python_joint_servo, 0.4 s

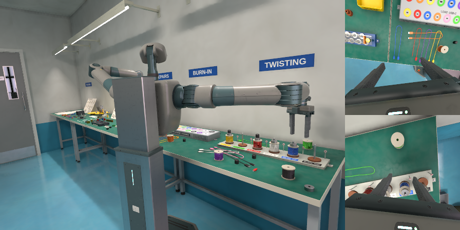R joints 73 90 -72 87 -90 89 -147, 447 -717 124, 2 -1 -100, -58 -81 -1, 74. L joints -9 119 16 120 117 -80 34, 431 446 283, 0 0 -100, 0 -100 0, 128. Torso joints 665. Base. Camera -865 -707 456, 83 53 -16, 53 -84 -6
right.servo_j([1.274, 1.567, -1.262, 1.527, -1.579, 1.560, -2.563])
right.gripper.move(0.074)
left.servo_j([-0.164, 2.069, 0.276, 2.099, 2.042, -1.401, 0.599])
left.gripper.move(0.128)
torso.move(0.665)
base.move(0.000, 0.000, 0.000)

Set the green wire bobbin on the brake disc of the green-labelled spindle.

right.servo_j([1.332, 1.312, -1.298, 1.123, -1.665, 1.508, -2.845])
left.servo_j([-0.163, 2.066, 0.274, 2.102, 2.039, -1.399, 0.601])
torso.move(0.667)
